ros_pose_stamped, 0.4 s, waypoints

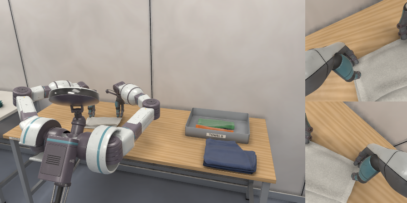R 883 94 845, -38 -1 -92, 91 15 -38, 30, tips 21 33 153, 30 84 154, 6 83 154. L 830 314 843, -34 -16 -93, -90 -24 37, 31, tips 21 -32 153, 30 -84 155, 6 -84 155. Base. Camera -904 -743 1799, 88 27 -40, 28 -96 -2
right_pose: {position: {x: 0.8831, y: 0.0937, z: 0.8448}, orientation: {x: -0.640, y: -0.743, z: 0.131, w: 0.144}}
right_gripper: {position: 0.0303}
right_thumb: {thumb_x: 0.0208, thumb_y: 0.0329, thumb_z: 0.1531}
right_index: {index_x: 0.0300, index_y: 0.0837, index_z: 0.1544}
right_middle: {middle_x: 0.0057, middle_y: 0.0834, middle_z: 0.1544}
left_pose: {position: {x: 0.8302, y: 0.3139, z: 0.8435}, orientation: {x: 0.781, y: -0.595, z: -0.091, w: 0.169}}
left_gripper: {position: 0.0312}
left_thumb: {thumb_x: 0.0208, thumb_y: -0.0322, thumb_z: 0.1532}
left_index: {index_x: 0.0302, index_y: -0.0838, index_z: 0.1548}
left_middle: {middle_x: 0.0060, middle_y: -0.0838, middle_z: 0.1547}
base: {forward: 0.0000, left: 0.0000, turn_left: 0.000}

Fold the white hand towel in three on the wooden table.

right_pose: {position: {x: 0.8829, y: 0.0936, z: 0.8331}, orientation: {x: -0.640, y: -0.743, z: 0.131, w: 0.144}}
right_gripper: {position: 0.0304}
right_thumb: {thumb_x: 0.0209, thumb_y: 0.0326, thumb_z: 0.1531}
right_index: {index_x: 0.0300, index_y: 0.0838, index_z: 0.1544}
left_pose: {position: {x: 0.8304, y: 0.3139, z: 0.8316}, orientation: {x: 0.781, y: -0.595, z: -0.090, w: 0.169}}
left_gripper: {position: 0.0315}
left_thumb: {thumb_x: 0.0209, thumb_y: -0.0320, thumb_z: 0.1532}
left_index: {index_x: 0.0301, index_y: -0.0839, index_z: 0.1547}
left_middle: {middle_x: 0.0060, middle_y: -0.0840, middle_z: 0.1547}
base: {forward: 0.0001, left: 0.0002, turn_left: 0.000}
